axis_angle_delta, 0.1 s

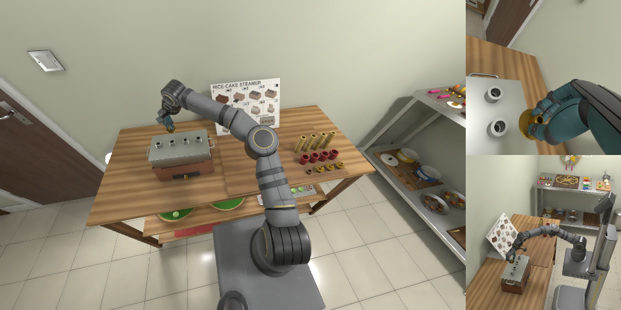R 574 307 257, 0 0 -100, 78 62 0, 9, tips 13 26 104, 20 48 106, 5 48 106. Base. Camera 14 144 710, 61 -13 -79, -20 -98 0

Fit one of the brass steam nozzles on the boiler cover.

position: -1.8 5.9 -0.3; rotation: 0.08 -0.02 1.00 5.5; gripper: 0.0; thumb: 0.1 1.0 -0.3; index: -0.1 -0.5 -0.2; middle: 0.0 -0.5 -0.2
base: 0.0 0.0 0.0
